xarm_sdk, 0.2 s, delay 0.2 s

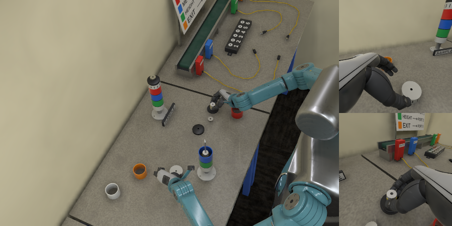R 560 -330 34, 54 25 -80, 43 -90 0, 20, tips 15 28 125, 21 63 126, 4 62 126. L 568 111 83, 8 -61 -79, -99 -12 0, 70, tips 15 -4 124, 21 -89 125, 4 -90 125. Base. Camera 85 775 1554, 34 -51 -79, -89 -44 -10
right.set_servo_cartesian([560.1, -330.4, 33.9, 179.8, -36.6, 25.6])
right.set_gripper_position(175)
right.move_thumb(15.4, 27.8, 124.6)
right.move_index(21.4, 63.2, 125.6)
right.move_middle(4.3, 61.9, 125.6)
left.set_servo_cartesian([567.6, 110.6, 82.7, -179.8, -37.6, -83.2])
left.set_gripper_position(618)
left.move_thumb(15.4, -4.4, 124.3)
left.move_index(21.3, -88.8, 125.2)
left.move_middle(3.9, -89.5, 125.1)
base.move(0.0, 0.0, 0.0)

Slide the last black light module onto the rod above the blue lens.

right.set_servo_cartesian([559.4, -328.1, 56.0, 179.8, -36.5, 25.8])
right.set_gripper_position(20)
right.move_thumb(16.4, 40.0, 121.6)
right.move_index(20.6, 56.7, 123.3)
right.move_middle(4.2, 58.0, 124.0)
left.set_gripper_position(624)
left.move_thumb(15.4, -3.8, 124.3)
left.move_index(21.2, -88.4, 125.1)
left.move_middle(4.0, -89.7, 125.1)
base.move(-0.1, -0.2, 0.0)
